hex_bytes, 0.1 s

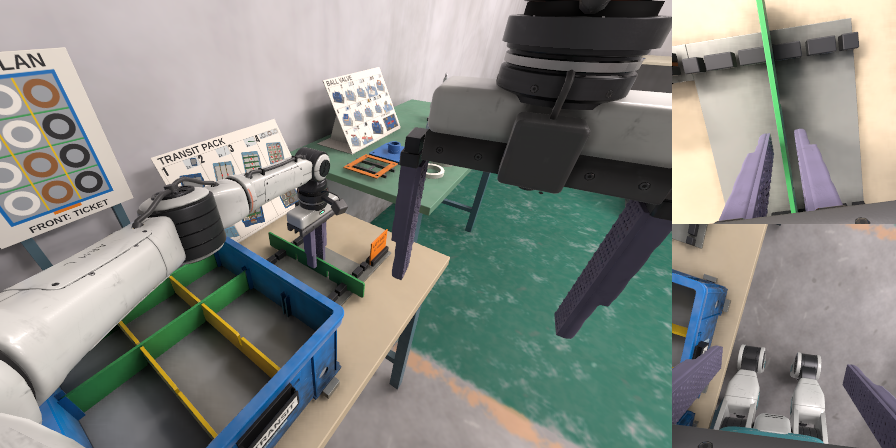R 127 204 186, 0 100 0, 89 0 -47, 128. L -50 519 572, 0 100 0, -61 0 -79, 24. Base. Camera 1292, 0 58 81, 100 0 0

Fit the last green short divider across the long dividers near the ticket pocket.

800800800800800800000804800803800800800FFF800800800
